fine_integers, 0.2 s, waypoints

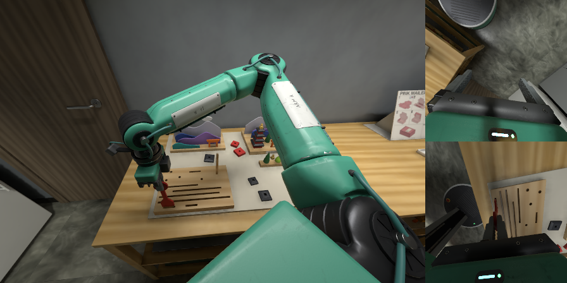R 429 -59 179, 0 1 -100, 87 -49 0, 5. L 432 365 255, 0 0 -100, 0 100 0, 110. Base. Head -34 39. Camera 125 -47 565, 64 -44 -63, -57 -82 0
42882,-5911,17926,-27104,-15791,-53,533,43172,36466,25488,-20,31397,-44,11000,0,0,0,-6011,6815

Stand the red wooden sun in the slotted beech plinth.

42995,-5746,17526,-27158,-15835,-59,11,43229,36473,25437,-21,31428,14,11000,-24,-8,1,-6007,6813
